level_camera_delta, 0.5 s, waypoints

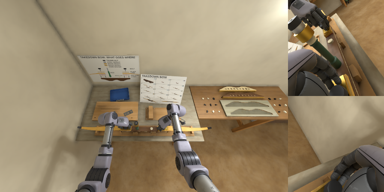R 158 857 233, 0 100 0, -87 0 -49, 39, tips 16 20 125, 23 74 125, 5 74 126, -11 40 66, -27 37 59. L -152 856 235, -1 100 0, -99 -1 -12, 39, tips 15 -19 125, 23 -74 125, 5 -74 125, -11 -40 66, -27 -38 59. Base. Head 0 58. Camera 968, 0 85 53, 100 0 0

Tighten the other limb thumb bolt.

R499500500499421499485t499508500i500493500m500492500r500500500l500500500 L501499500501422499485t500491500i500508500m500507500r500500500l500500499 B500500500
